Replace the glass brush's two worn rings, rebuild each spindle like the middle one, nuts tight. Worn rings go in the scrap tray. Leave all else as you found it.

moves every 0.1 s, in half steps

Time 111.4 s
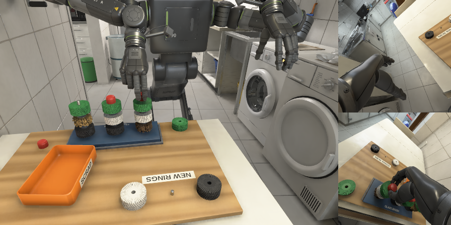C530 R481563389500600501515501401020t517529624i524565625m506565624r490540559l479540553e405491437 L581541404500600500480500598096t515512623i521394624m504394625r487393622l472396602e636524470

R498500500500410498500e454518540
R498500500500422498500t497512496i499494498m500495498r499501499l500501499
R498498500500430498500
R498498500500432498500e485530508
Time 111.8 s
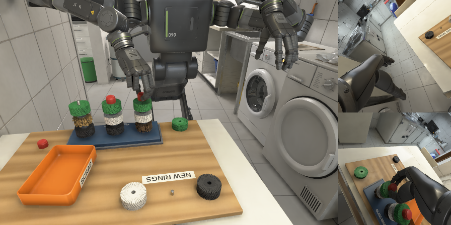C530 R481563389500600501568501426020t516530624i524565625m506565624r490541557l478541552e398494443 L581541404500600500480500598096t515512623i521394624m504394625r487393622l472396602e636524470

R500498498500432498500r500501499l500501499e487548499
R498498500500430498500e493560489
R498498500500430500500e504558484
R500498500500420500500e514564474
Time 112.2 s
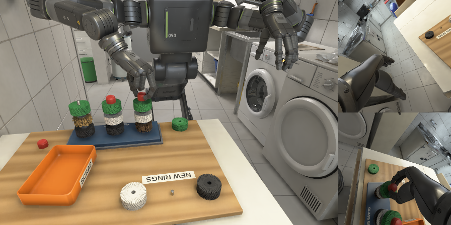C530 R481563389500600500595500467020t516530623i524565625m506566624r490542556l478542551e397504441 L581541404500600500480500598096t515512623i521394624m504394625r487393622l472396602e636524470

R500498500500406500500
R500498500502394500500
R500498500502386500500
R500498502501382498500
